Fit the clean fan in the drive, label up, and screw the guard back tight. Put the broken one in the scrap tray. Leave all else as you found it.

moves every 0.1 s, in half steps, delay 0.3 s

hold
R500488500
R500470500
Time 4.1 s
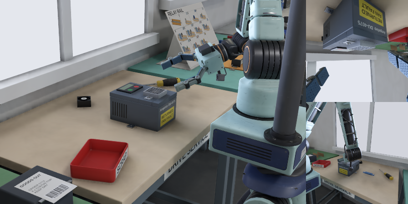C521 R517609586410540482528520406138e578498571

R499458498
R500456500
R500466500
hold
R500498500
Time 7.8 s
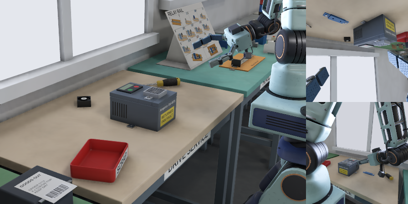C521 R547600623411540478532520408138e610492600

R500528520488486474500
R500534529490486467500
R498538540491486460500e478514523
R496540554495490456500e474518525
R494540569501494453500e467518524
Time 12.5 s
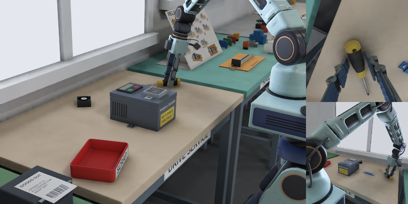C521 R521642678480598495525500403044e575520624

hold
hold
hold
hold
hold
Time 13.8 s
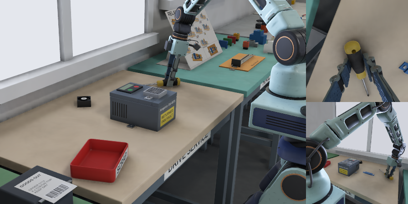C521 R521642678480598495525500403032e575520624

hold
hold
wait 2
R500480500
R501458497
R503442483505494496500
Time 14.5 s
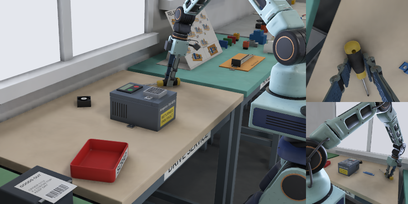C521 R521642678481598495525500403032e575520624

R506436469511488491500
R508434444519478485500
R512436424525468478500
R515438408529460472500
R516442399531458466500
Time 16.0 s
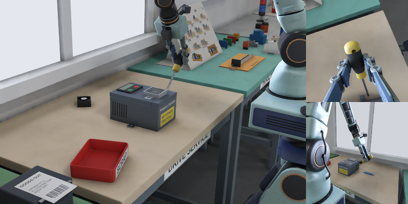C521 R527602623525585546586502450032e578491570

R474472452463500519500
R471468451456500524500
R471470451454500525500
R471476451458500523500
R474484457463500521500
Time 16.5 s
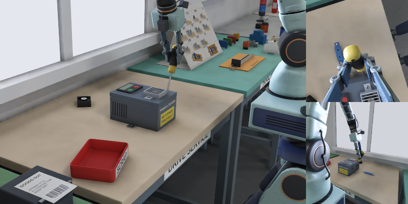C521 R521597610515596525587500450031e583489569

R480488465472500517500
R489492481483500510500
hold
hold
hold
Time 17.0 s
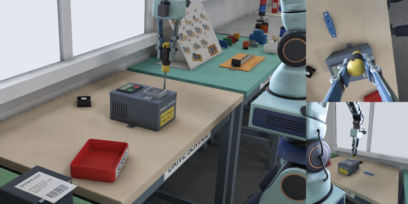C521 R514592599497600494587500451031e590487571

R508492512
R513478523500500500500
R513436523509498496500
R509402516516496493500
R504418505512494492500
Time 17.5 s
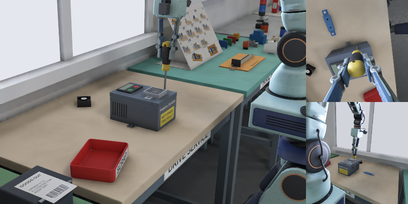C521 R515590600496600492587500451031e591487571

R501452502505494496500
R499478503499494498500
R500486500500494500500
R502494499500496500500
hold
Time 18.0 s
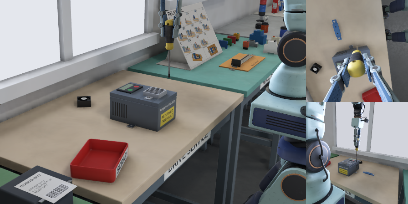C521 R516573603500600500589500455031e596486569

hold
R492500482
R482502460
R475504450
R477508449
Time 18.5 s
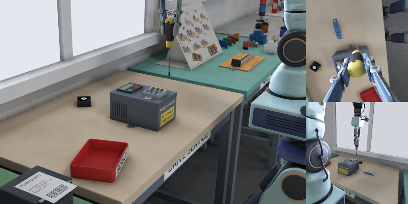C521 R516572603500600499590500457031e596485569

R481512458
R485516467
R492516482500500500500
R497514493
hold
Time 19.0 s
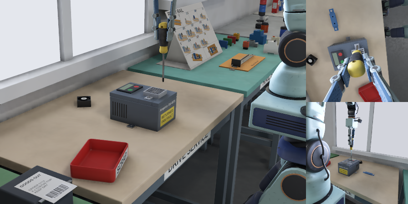C521 R511574590500600500590500457031e594486568

hold
hold
R501502502
R501506502
R500508500
R500508500
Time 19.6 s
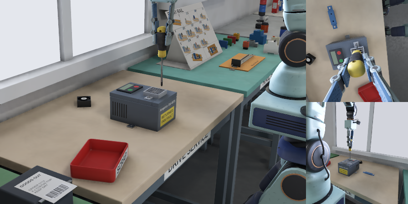C521 R510576589500600500590500457031e593486568

R500510500
R500510500
R500510500
R500508500
R500500500
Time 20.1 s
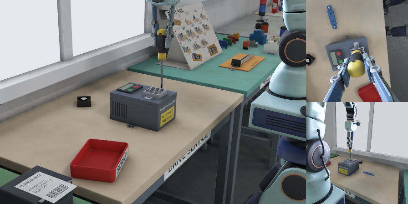C521 R510579589500600500590500457031e592486568

hold
hold
hold
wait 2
R501496502
R499494503
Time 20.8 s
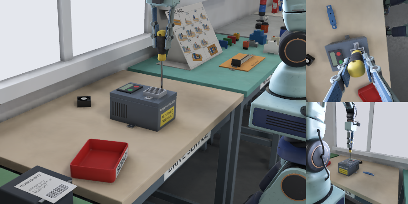C521 R510579589500600500590500457031e592486568

R500496504
R500502504
R499510503
R500516500
hold
hold
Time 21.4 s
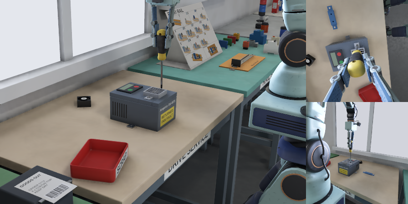C521 R510579590500600500590500457031e592486568

hold
R500508500500452500500
R502510499500402500500
R502510499500384500500
R500510500500384500500
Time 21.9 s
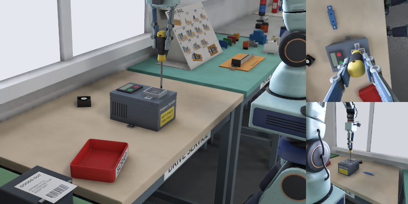C521 R510580590500600500592500461031e592486568

R501510502500384500500
R499510503501384502500
R499510503499382503500
R498510501500392500500
R498510501500432500500
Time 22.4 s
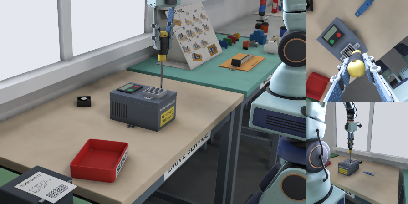C521 R511580590501600500578500562031e592486569

hold
hold
hold
R501508502499454503500
R503508503499410503500
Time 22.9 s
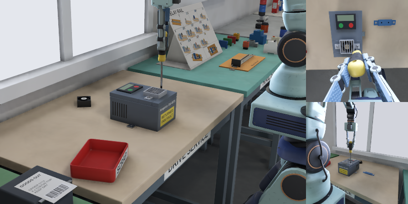C521 R511580590501600500527500596031e592486569

R502506504500394500500
R499506503500394500500
R499506503500394500500
R499506503500394500500
R497506503500394500500
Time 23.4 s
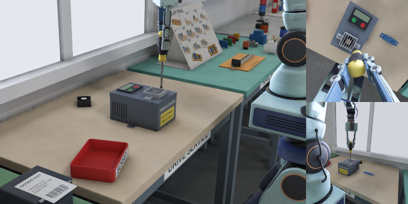C521 R511580590500600500465500594031e593486569

R496506502500394500500
R496506502501392502500
R496506502501394502500
R496506500501394502500
R496506500501394502500
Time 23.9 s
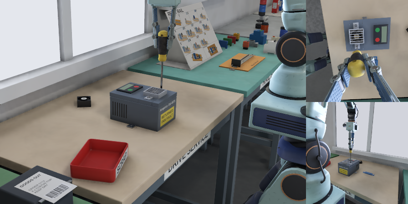C521 R511580591500600500402501521031e593486571

R496506500501394502500
R496506500498400501500
R496508500498436501500
hold
R499508498501496502500
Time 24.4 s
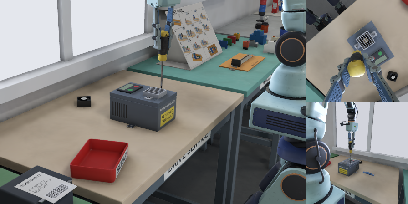C521 R510580591500600500429500430031e593486572

hold
R500506500501504502500
R500494500498528501500
R503484501500558500500
R503486501501588502500
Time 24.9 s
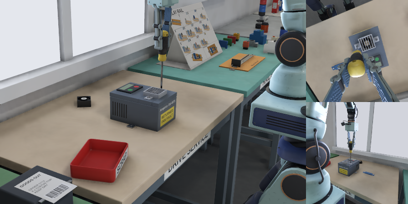C521 R510580591500600500443501418031e592486572

R504496500500608500500
R502500499500616500500
R502500499500616500500
R503500497500616500500
R503500497500618500500
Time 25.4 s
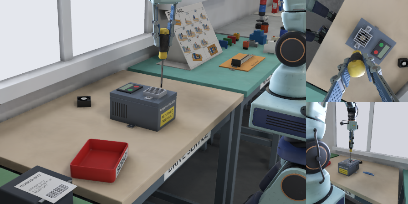C521 R511578591500600500402500478031e594486571

R501500497499618498500
R501500497499618498500
R499502498500618500500
R498502496500618500500
R498500496500618500500
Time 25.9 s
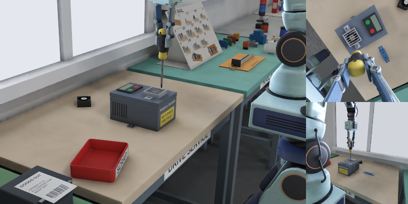C521 R511578591500600500437500578031e594486570

R498500496500618500500
R497500499500618500500
R497500499500618500500
R497500499500616500500
R497500499500616500500
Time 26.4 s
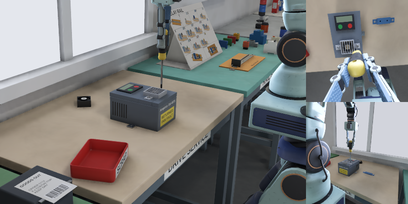C521 R511579590500600500543500590031e594486569

R496500500500620500500
R496500500500618500500
R498500501500616500500
R498502501500610500500
R499510503500568500500
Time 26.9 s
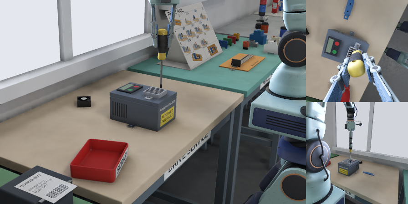C521 R510579590500600500600500500031e593486568

R500514500500524500500
R500512500
hold
hold
R500504500
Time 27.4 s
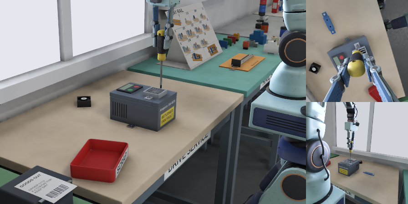C521 R510579590499600500580501440031e592486568

R502496499
hold
hold
R500506500
R500514500
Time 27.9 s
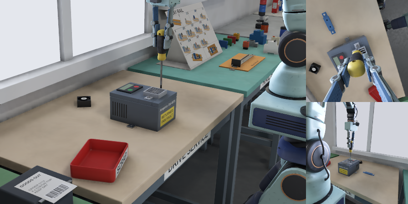C521 R510579590500600500580500440031e592486568

R500512500
hold
hold
R498504501
R499498503
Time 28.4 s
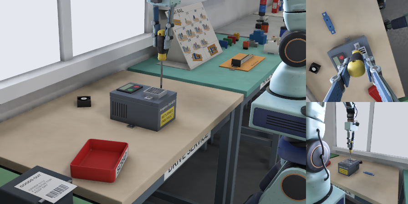C521 R510579590499600500580501440031e592486568

R501496502
hold
R500506500
R498514501
R500512500
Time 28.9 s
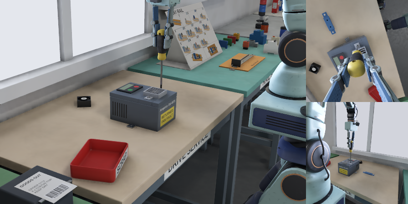C521 R510579590500600500580500440031e592486568

hold
hold
hold
R499506498500454500500
R501506497500406500500
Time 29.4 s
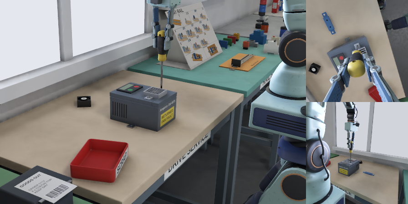C521 R510580590500600500580501440031e592486568

R502506499500388500500
R502506499500384500500
R502506499500384500500
R503506501500386500500
R501506502500386500500
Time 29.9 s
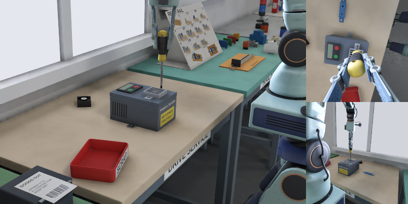C521 R510580590500600500600500503031e592486568

R501506502500386500500
R501506502500386500500
R501506502500384500500
R501506502500386500500
R501506502500386500500
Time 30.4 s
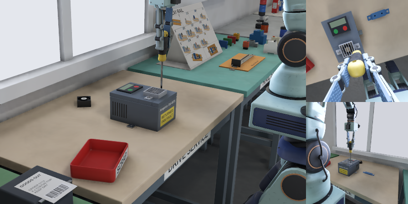C521 R511580590500600500545500590031e593486569

R502506504498386501500
R500506504498384501500
R499506503500384500500
R498508501500386500500
R498508501500386500500
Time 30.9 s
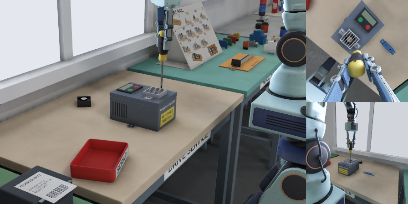C521 R512580591500600500442500582031e594486570

R498506501500386500500
R496506502500384500500
R496506502499384498500
R498508501499386498500
R498504501500398500500
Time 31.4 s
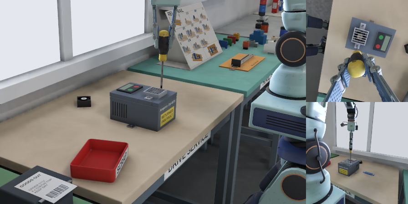C521 R511580591500600501401500487031e594486570

R500494500500462500500
R502484499500534500500
R504484500500582500500
R504494500500608500500
R503502501500616500500
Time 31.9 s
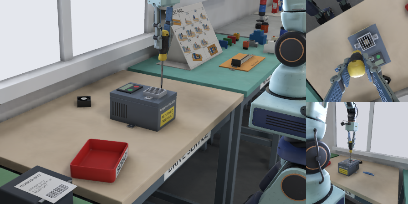C521 R510579591500600500431500428031e593486571

R502502499499618498500
R503500497500618500500
R503500497500618500500
R501500497500618500500
R499500498500618500500
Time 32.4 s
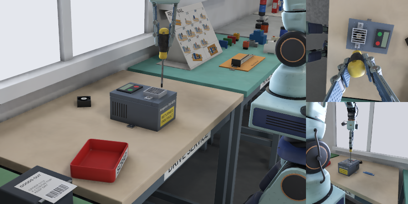C521 R511578591500600500403500522031e594486570

R499500498500616500500
R500500496500618500500
R498500496500618500500
R497502497500620500500
R497502499500618500500
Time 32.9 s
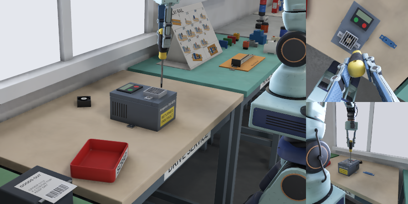C521 R512578590500600500477500597031e594486569

R497500499500618500500
R497500499500618500500
R498500501500618500500
R498500501500616500500
R498500501500618500500
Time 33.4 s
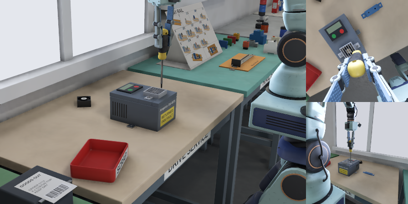C521 R511579590500600500578500562031e593486569

R498500501500618500500
R499502503500610500500
R498508501500568500500
R500514500500524500500
R500512500
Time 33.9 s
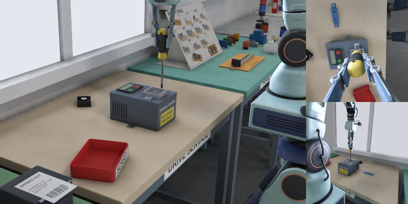C521 R510579590500600500590500457031e593486568

hold
hold
R499508498500452500500
R499508498500404500500
R499508498500386500500
